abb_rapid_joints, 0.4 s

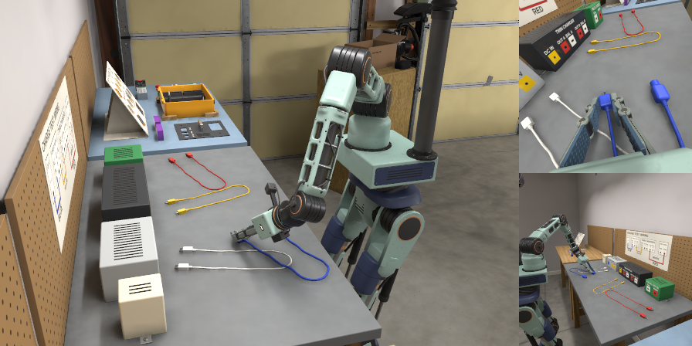R joints -51 58 -5 94 -53 63 -31, 490 182 889, 38 -70 -60, -88 -48 0, 25. Torso joints 416. Base. Camera 765 1316 1590, -25 -88 -40, -96 27 0
MoveAbsJ [-50.6,58.4,-4.8,93.9,-52.7,63.0,-31.4], vmax, fine, tool0;
g_MoveTo 24.6;
Set_torso [415.9];
Set_base [0.0,0.0,0.0];

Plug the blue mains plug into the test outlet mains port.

MoveAbsJ [-51.5,53.1,-4.8,97.0,-55.0,62.7,-34.3], vmax, fine, tool0;
g_MoveTo 0.4;
Set_base [-0.1,-0.1,0.0];
